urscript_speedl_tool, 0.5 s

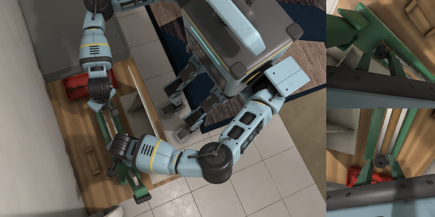R -104 1157 378, 1 100 0, -62 1 -79, 36. L -17 1157 169, 1 100 -2, -78 2 62, 36. Base. Camera 1264, 12 94 31, 99 -12 0

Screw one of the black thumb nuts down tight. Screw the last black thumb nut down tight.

speedl(in_tool([0.000, 0.000, 0.000, 0.00, 0.00, -0.01]), a=5) # right
rq_move(255) # right
speedl(in_tool([0.000, 0.000, 0.000, 0.00, 0.00, -0.01]), a=5) # left
rq_move(255) # left
set_base([0.000, 0.000, 0.000])
